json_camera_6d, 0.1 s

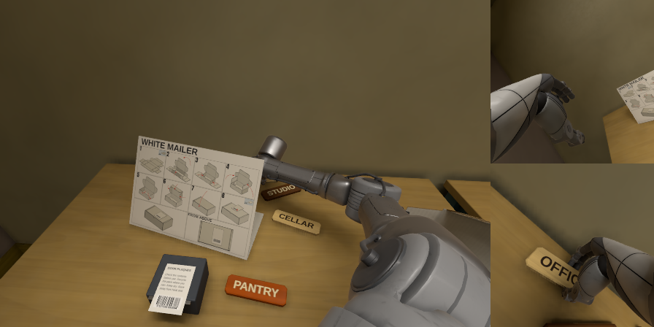R 68 55 1010, -1 81 59, -7 -59 81, 46, tips 14 20 134, 26 82 135, 7 82 135, -11 44 64. L -558 127 141, -2 18 98, 2 98 -18, 75, tips 11 -6 134, 25 -96 135, 7 -96 135, -11 -97 131. Base. Head -42 36. Camera 654, 0 -81 -59
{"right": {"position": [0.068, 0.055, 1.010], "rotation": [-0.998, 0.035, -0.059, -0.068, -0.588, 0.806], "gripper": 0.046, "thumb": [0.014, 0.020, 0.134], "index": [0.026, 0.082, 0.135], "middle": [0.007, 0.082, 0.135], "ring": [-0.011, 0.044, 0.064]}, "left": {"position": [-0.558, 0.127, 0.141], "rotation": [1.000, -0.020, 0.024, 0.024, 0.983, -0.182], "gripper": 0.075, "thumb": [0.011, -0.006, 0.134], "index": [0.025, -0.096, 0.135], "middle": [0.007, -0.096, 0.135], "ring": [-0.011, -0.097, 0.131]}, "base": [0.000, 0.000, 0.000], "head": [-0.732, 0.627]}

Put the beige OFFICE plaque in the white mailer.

{"right": {"position": [0.068, 0.058, 1.011], "rotation": [-0.998, 0.037, -0.057, -0.068, -0.581, 0.811], "gripper": 0.031, "thumb": [0.015, 0.043, 0.129], "index": [0.024, 0.068, 0.133], "middle": [0.007, 0.071, 0.132], "ring": [-0.011, 0.045, 0.062]}, "left": {"position": [-0.558, 0.127, 0.142], "rotation": [1.000, -0.019, 0.025, 0.023, 0.983, -0.183], "gripper": 0.075, "thumb": [0.011, -0.006, 0.134], "index": [0.025, -0.097, 0.135], "middle": [0.007, -0.097, 0.135], "ring": [-0.011, -0.097, 0.131]}, "base": [0.000, 0.000, 0.000], "head": [-0.732, 0.627]}
